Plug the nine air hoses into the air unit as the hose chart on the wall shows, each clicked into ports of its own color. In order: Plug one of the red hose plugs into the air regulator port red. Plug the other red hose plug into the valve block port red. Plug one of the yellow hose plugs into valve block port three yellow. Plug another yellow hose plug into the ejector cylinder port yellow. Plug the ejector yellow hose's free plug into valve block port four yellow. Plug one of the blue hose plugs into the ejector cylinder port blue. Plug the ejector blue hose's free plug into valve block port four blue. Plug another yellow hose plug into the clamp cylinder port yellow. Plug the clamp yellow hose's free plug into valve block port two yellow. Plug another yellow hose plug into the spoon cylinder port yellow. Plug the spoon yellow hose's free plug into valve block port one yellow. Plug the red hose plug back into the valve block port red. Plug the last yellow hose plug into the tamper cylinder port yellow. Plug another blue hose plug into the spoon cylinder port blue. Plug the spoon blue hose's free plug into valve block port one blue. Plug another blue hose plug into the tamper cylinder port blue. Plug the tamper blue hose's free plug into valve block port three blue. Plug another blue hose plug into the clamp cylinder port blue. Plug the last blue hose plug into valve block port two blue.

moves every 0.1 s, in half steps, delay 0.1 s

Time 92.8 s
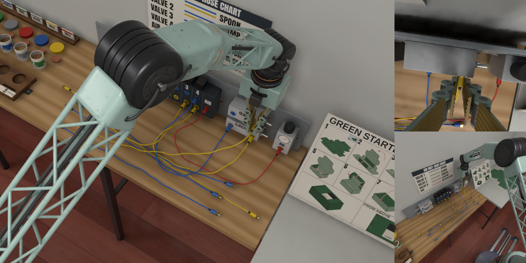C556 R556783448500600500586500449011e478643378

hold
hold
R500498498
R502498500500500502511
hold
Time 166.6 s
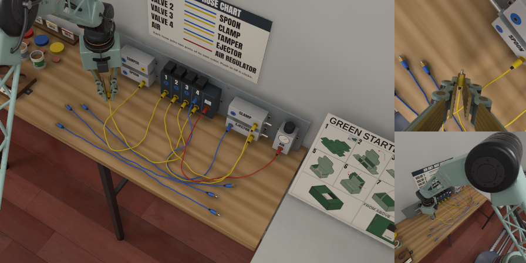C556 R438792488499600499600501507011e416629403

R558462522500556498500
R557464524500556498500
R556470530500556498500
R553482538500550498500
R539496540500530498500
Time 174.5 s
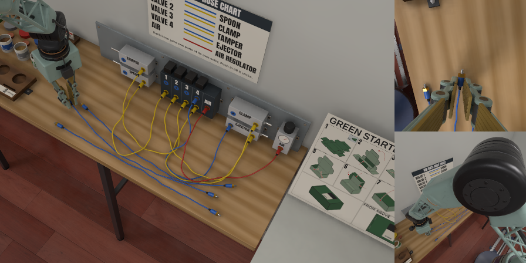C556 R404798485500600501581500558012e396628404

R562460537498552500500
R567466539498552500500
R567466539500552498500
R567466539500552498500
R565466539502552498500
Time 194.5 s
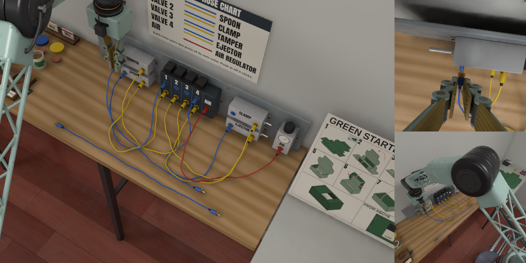C556 R440782511499600500586501449011e415639412

hold
hold
hold
R501498504
R505498509
R507500511
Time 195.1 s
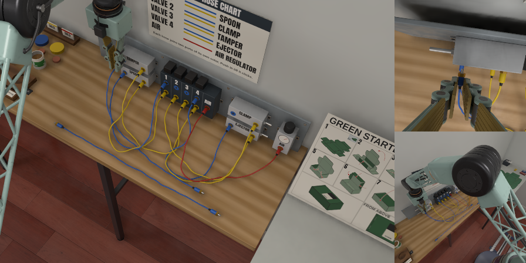C556 R440782512500600500586501449011e415639412

R505502509
R505500511
R507498511500500498500
R508500515
R508500515
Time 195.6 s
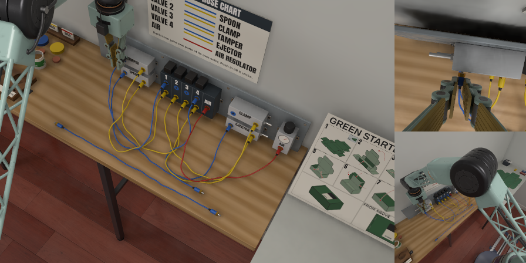C556 R441782514499600499586500449011e416642415

R510500517
R510500517
hold
hold
R501500504
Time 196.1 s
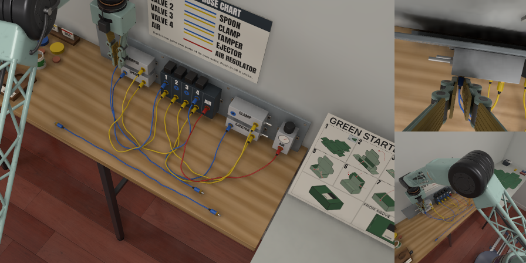C556 R442782515499600498586500449011e416643416

R500500500
R498500498
R498498498
R498498498
hold
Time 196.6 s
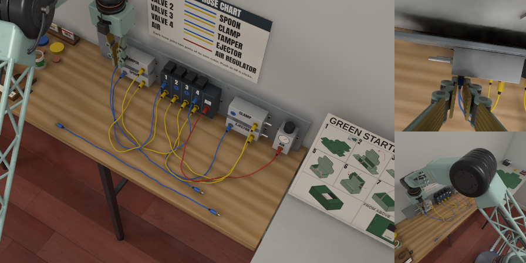C556 R442782515500600500586500449011e416641415

hold
R500498500
R502498500500500502511
R502498502
R500498502500500500500
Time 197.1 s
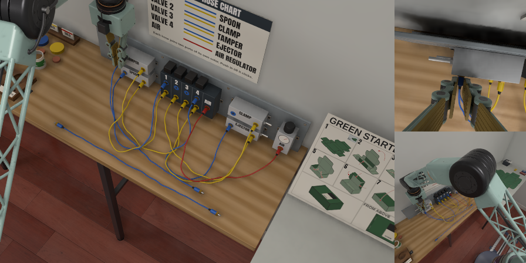C556 R442782515499600500586501449011e416642415

hold
hold
hold
hold
hold
R495484489500502500497
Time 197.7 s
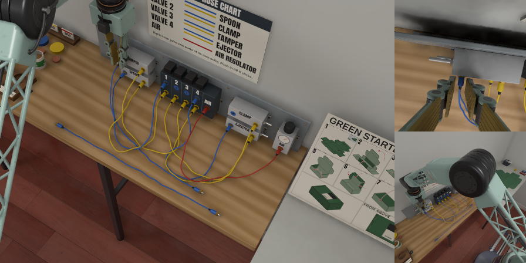C556 R442782516500600500586500449022e416642415

R489470474500504500500
R495466447500514500500
R509478422500524500500
R537492404498534500500
R563500396498540502500
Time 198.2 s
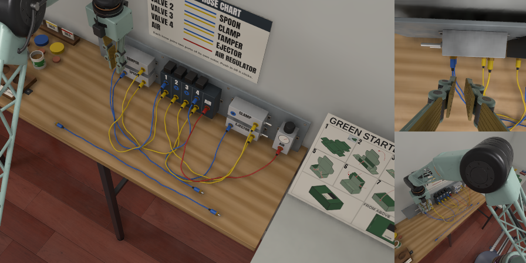C556 R444776500501600501577500436019e416630403

R577512395498544502500
R577514393498544502500
R575516395496544499500
R577524397496544499500
R576528399496544499500
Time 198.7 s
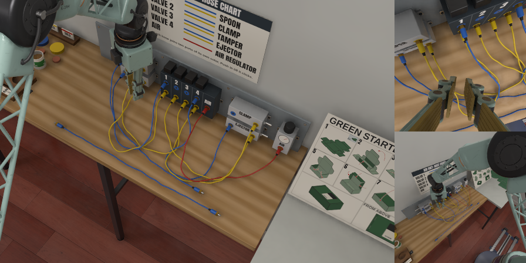C556 R464780473500600502545502411019e427621388

R575528397496544499500
R575528397496544499500
R575526397496544499500
R576528399496544499500
R574530399496544497500
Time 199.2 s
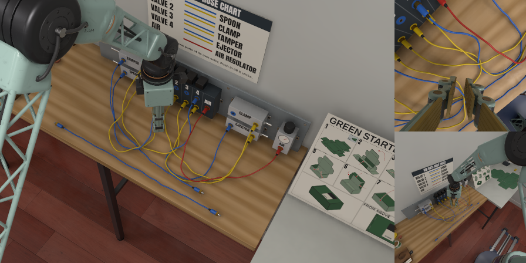C556 R483788446499600502506502400019e439618377

R574530399496544497500
R575528397496544497500
R575528397496542499500
R572528401496542497500
R567526410496540497500
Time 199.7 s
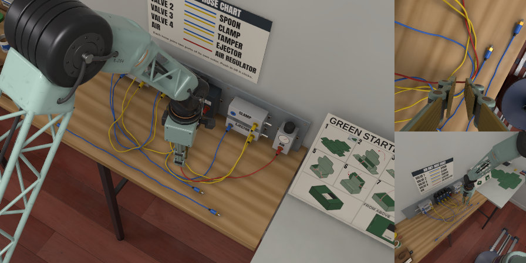C556 R503795419499600502467501406019e453618366

R559522421496534497500
R547518438494524497500
R532514456494514497500
R517508478496506497500
hold
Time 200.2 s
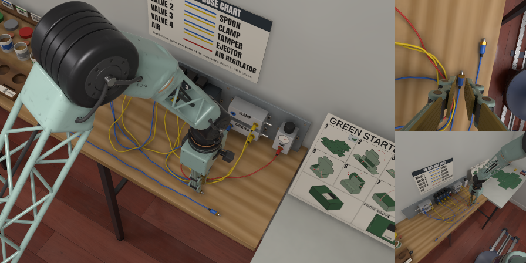C556 R513799405499600501449500414019e461619360

hold
hold
R500520500
R500538502
R500542502
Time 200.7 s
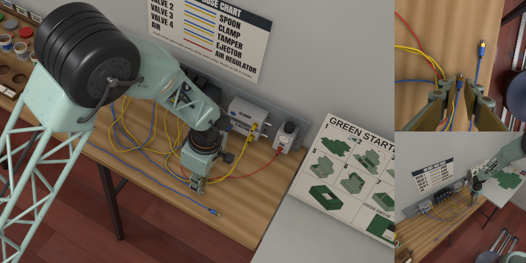C556 R513803405500600500449500414019e463621362

R500530502
R494516503
R489506509
R485498510
R487500508
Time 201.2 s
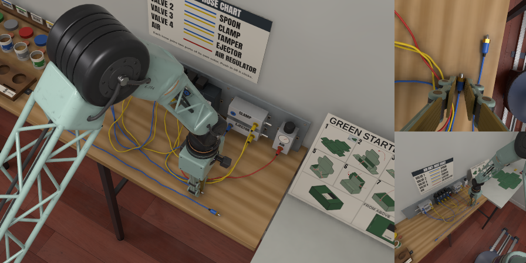C556 R511807407500600500449500414019e464623365

R489500505
R496500501
hold
hold
hold
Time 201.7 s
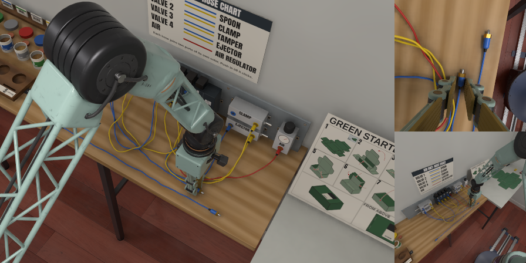C556 R510808407500600500449500414019e463623365

hold
R500498498500498500481
hold
hold
hold
hold
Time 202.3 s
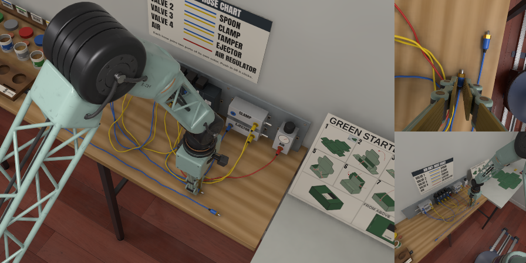C556 R510807407500600500450500414011e463623365

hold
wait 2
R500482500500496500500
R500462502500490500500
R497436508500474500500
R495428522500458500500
